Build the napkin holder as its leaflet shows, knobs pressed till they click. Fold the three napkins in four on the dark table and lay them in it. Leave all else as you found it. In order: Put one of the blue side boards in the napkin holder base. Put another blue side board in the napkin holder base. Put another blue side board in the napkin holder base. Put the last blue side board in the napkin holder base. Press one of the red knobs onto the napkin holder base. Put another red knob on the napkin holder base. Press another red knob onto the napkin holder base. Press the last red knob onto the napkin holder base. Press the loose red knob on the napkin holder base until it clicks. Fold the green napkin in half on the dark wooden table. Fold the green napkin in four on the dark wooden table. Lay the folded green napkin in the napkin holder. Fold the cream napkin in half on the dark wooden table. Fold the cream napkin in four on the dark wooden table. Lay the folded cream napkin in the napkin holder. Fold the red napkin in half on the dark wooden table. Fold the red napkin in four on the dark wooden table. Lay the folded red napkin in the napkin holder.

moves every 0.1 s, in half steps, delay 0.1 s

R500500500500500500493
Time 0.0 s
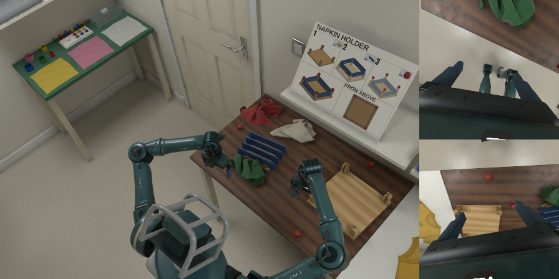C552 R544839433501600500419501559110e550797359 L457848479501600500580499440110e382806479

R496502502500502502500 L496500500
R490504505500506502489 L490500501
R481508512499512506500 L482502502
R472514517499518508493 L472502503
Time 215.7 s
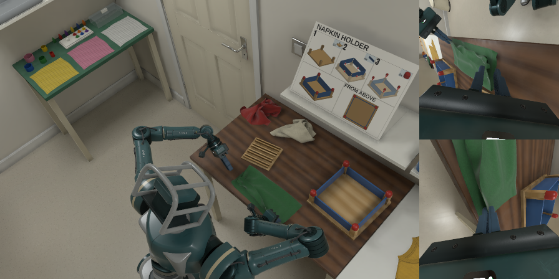C552 R516896439552575541559434546002e540816379 L468885505545570444464571560022e371833524

L506512503486486501500
L508516497490492501500
L511520493496496500500
L511522491
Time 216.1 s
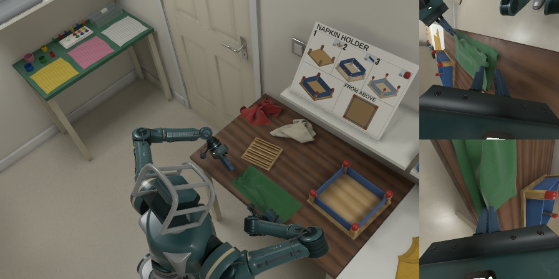C552 R516896439552575541559434546002e540816379 L469888505549564442459577549022e370836524

L511522489
L511522489
L511522491
L509518493
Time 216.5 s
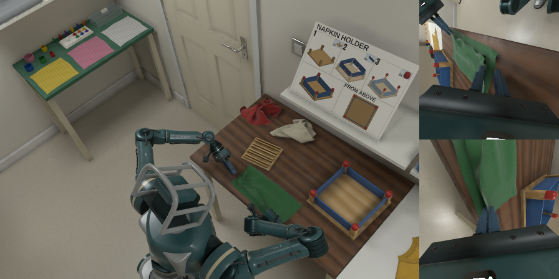C552 R516896439552575541559434546002e540816379 L472893503549564442458576549022e372838524

L507514493
L504510496
hold
hold
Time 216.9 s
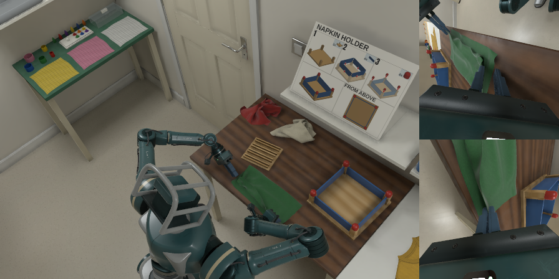C552 R516896439552575541559434546002e540816379 L473896502550565442458576549022e374839525

L502500500
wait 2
L502500500
L506498497498498500500
L510496495
L512496495
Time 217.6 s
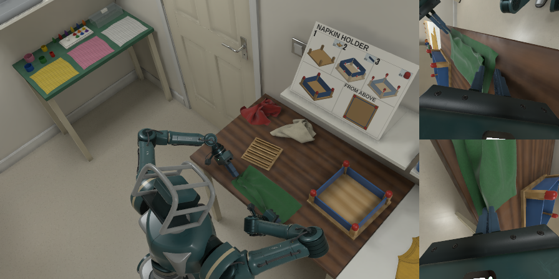C552 R516896439552575541559434546002e540816379 L474896502550564442458577548022e375839525

L511498493
L509500491
L509500489
L509500489
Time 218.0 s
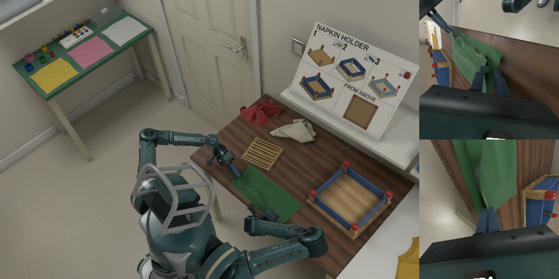C552 R516896439552575541559434546002e540816379 L476895500550564442458577548022e377839525

L509500491
L509500491
L507500493
hold
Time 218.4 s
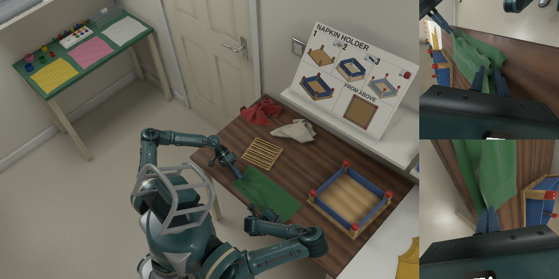C552 R516896439552575541559434546002e540816379 L478895498550564442458577548022e378839525

hold
hold
L500500500500500500493
hold
hold
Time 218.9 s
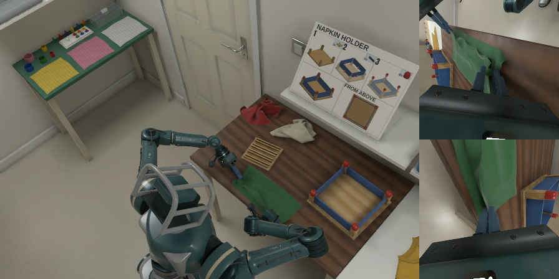C552 R516896439552575541559434546002e540816379 L478895498550564442458577548015e379839525

hold
L500500500500500500496
hold
L500500500500500500497
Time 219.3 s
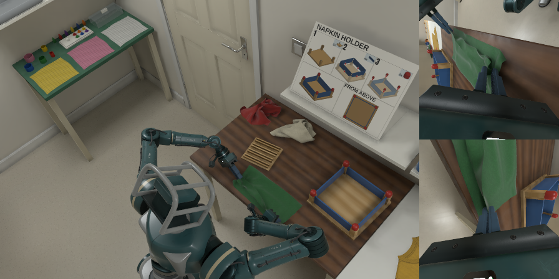C552 R516896439552575541559434546002e540816379 L478895498550564442458577548011e379839525

hold
L500500500500500500497
hold
L500500500500500500506
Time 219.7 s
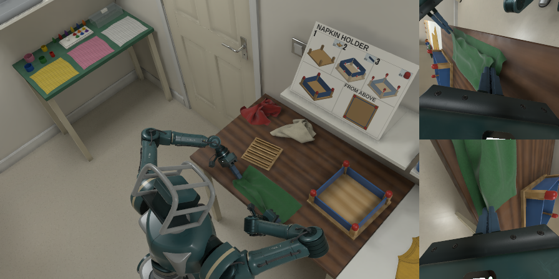C552 R516896439552575541559434546002e540816379 L478895498550564442458577548002e379839525

hold
L500500500500500500495
hold
hold
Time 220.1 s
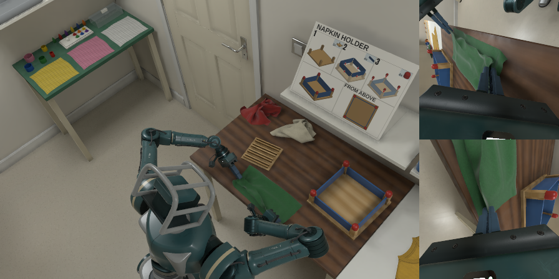C552 R516896439552575541559434546002e540816379 L478895498550564442458577548004e379839525

hold
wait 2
L500500500502502498500
R502498500 L500498500504504496500
R502496500 L500494500505508493500
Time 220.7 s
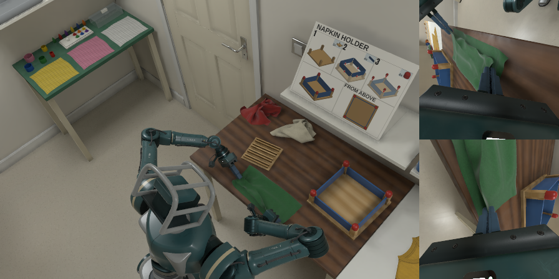C552 R516896439552575541559434547002e540816379 L478895498550564442459577549002e379839525

R502494502 L500490502509512489500
R502492504 L500490502513516487500
R502490504 L500488502515518484500e496492500
R504488504 L500484502516522480500
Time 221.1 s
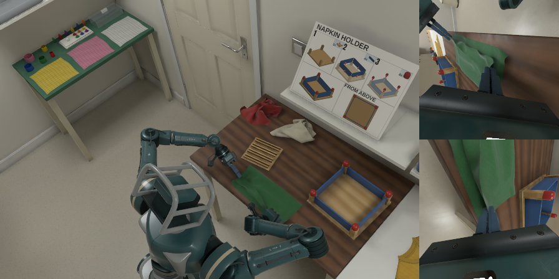C552 R517895439552575541559434547002e540815378 L478893498550564442470576558002e378839525

R504488504498500502500 L500482502516524478500
R504488504e496482496 L500482502518524478500
R504486504 L500482504518524478500
R507486505498500502500 L503484506518524480500
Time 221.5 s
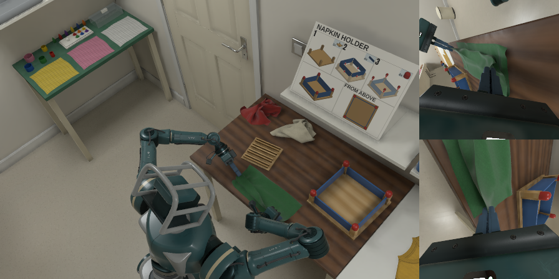C552 R518892440551576540559435547002e539812377 L478889499550564442493570571002e378838525

R507486507 L505484508518524480500
R509484509498500502500 L507484507520524478500
R511484509498500502500 L507484509520524478500
R513482511498500504500 L509484511520524480500
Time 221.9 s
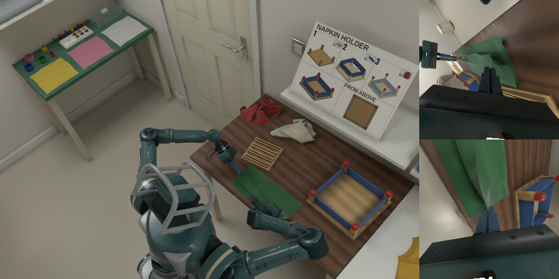C552 R519889442550577539560437548002e539809375 L479886500550565442517558579002e378839525

R513482511498500504500 L511484513520524480500
R513482513496500504500 L511484513520524480500
R513482513 L511484513520524480500
R513482513496500504500 L511484513520524480500
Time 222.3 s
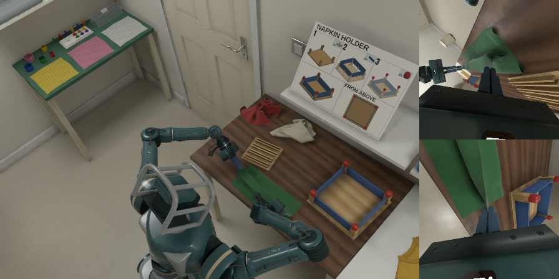C552 R522885444548579538562439549002e538806372 L482882503549566443539542582002e380839525

R513480513496500504500 L511484513518524478500
R513480513496500504500 L511486513518524478500
R513482513 L511484513520524480500
R513482513498500504500 L511484513520522480500
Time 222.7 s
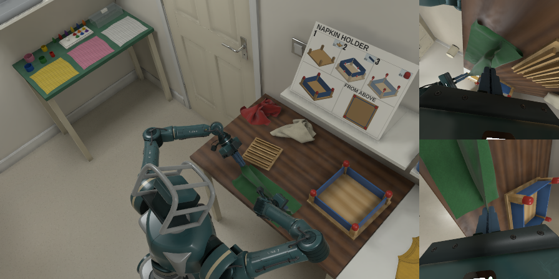C552 R525881447545582535564443551002e537804371 L484879506550566443559522578002e382839526

R513482513496500504500e494484499 L514484515520524480500
R516482515496500504500 L514488515520524480500
R516484515496500504500 L514486515520524480500
R516486515496500504500 L514488515520524480500e512494501
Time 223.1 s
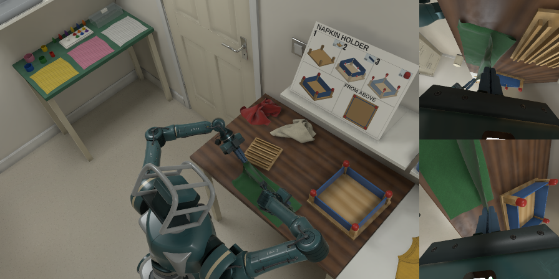C552 R528878450543584534566445552002e536801370 L486876508550567445572504569002e385839526

R518488516496500504500 L516490517522524480500
R520490516496500504500 L518492518522524482500
R520492516496500504500 L518494518520524482500
R520494516496500504500 L520496518520524482500
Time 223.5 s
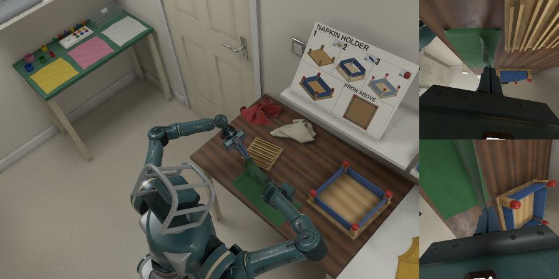C552 R532875453540586531568449553002e536800370 L490874512550568446583480552002e388838526

R520494518496500504500 L520498518522524482500
R522494518496500504500 L520496518522524480500
R522494518496500504500 L520496518520524482500
R520494520496500504500 L520496518520524482500
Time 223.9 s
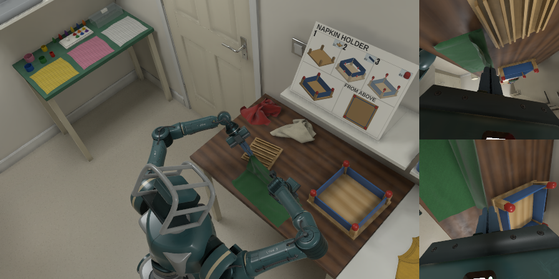C552 R536874457537588529569453555002e536801372 L494873516551569448586461532002e393839526

R520494520496500504500 L520496520522524482500
R522494518496500504500e497498514 L520496520522524482500
R522494516496500504500e497498514 L520494518522524482500
R520494516496500504500e499504514 L520494518520524482500
